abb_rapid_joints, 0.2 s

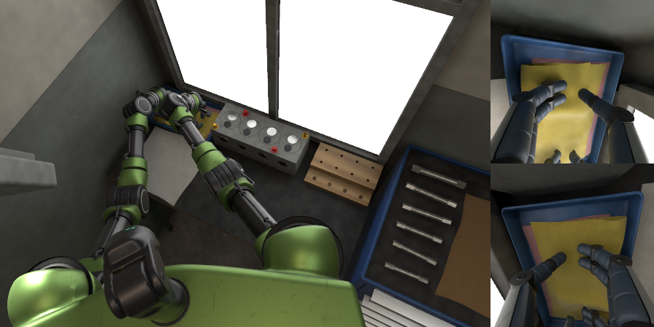R joints -24 53 36 -44 -68 -112, 770 -7 30, 9 -9 -99, -81 57 -13, 16, tips 0 -17 145, 12 16 147, -12 16 147. L joints -4 46 45 36 -40 131, 853 115 34, 34 -11 -94, 77 -54 34, 17, tips 0 17 145, 12 -16 147, -12 -16 147. Torso joints 539. Base. Camera -48 -148 1247, 44 0 -90, -15 -99 -7
T_ROB_R: MoveAbsJ [-24.2,53.4,35.9,-43.6,-67.9,-111.8], vmax, fine, tool0;
T_ROB_R: g_MoveTo 16.4;
T_ROB_R: Set_thumb [0.0,-17.4,145.2];
T_ROB_R: Set_index [11.5,15.9,146.7];
T_ROB_R: Set_middle [-11.5,16.1,146.6];
T_ROB_L: MoveAbsJ [-4.0,46.4,45.3,35.9,-39.8,130.8], vmax, fine, tool0;
T_ROB_L: g_MoveTo 16.5;
T_ROB_L: Set_thumb [0.0,17.5,145.3];
T_ROB_L: Set_index [11.5,-16.3,146.5];
T_ROB_L: Set_middle [-11.5,-16.1,146.7];
Set_torso [538.8];
Set_base [0.0,0.0,0.0];

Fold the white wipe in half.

T_ROB_R: MoveAbsJ [-24.8,50.2,45.1,-42.8,-72.2,-115.3], vmax, fine, tool0;
T_ROB_R: g_MoveTo 16.7;
T_ROB_R: Set_thumb [0.0,-18.1,145.4];
T_ROB_R: Set_index [11.5,16.8,146.3];
T_ROB_R: Set_middle [-11.5,16.9,146.9];
T_ROB_L: MoveAbsJ [-3.7,44.8,51.6,33.3,-44.5,134.3], vmax, fine, tool0;
T_ROB_L: g_MoveTo 16.4;
T_ROB_L: Set_thumb [0.0,17.2,145.2];
T_ROB_L: Set_index [11.5,-17.0,146.3];
T_ROB_L: Set_middle [-11.5,-16.9,146.5];
Set_base [0.1,0.0,0.0];
